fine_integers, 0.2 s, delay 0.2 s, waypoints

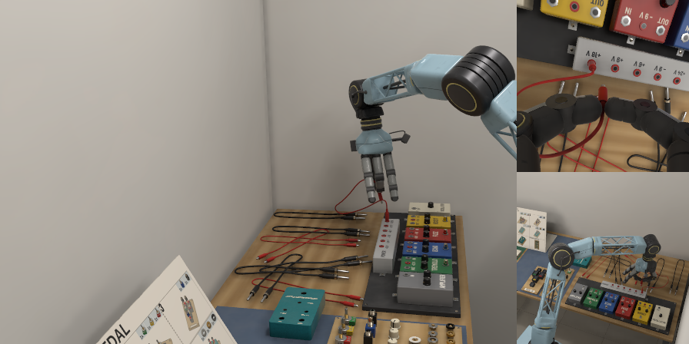R 682 -250 152, -15 10 -98, -33 93 14, 2, tips 0 -13 159, 30 97 175, 0 12 162, -30 108 170. Base. Camera 241 1500 722, 41 -87 -27, -91 -41 -5
68231,-25035,15235,5193,-29635,-1883,185,0,-1333,15909,3034,9671,17542,0,1182,16155,-3034,10810,17008,0,0,0

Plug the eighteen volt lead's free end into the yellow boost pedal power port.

60147,-29049,15007,8053,-31694,-803,0,0,368,14807,3034,9507,17627,0,-1411,14353,-3034,10364,17295,-86,0,0
